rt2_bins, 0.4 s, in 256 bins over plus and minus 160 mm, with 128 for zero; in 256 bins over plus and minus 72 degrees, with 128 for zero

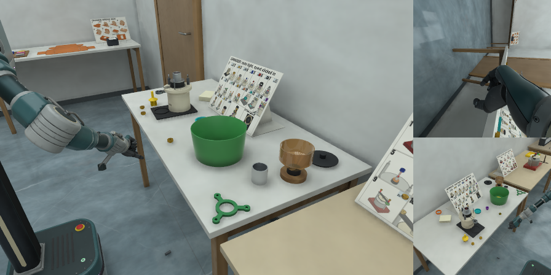R 464 -73 695, 69 15 -71, -22 98 -1, 22, tips 15 21 124, 15 72 125, 6 44 74, -10 40 66, -22 39 60. Base. Camera 313 -1142 1333, 36 80 -48, 90 -43 -4

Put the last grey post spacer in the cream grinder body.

0 128 128 98 128 128 128 195 128 128 128 128 128 128 128 128 128 128 128 128 128 128 128 128 128 128
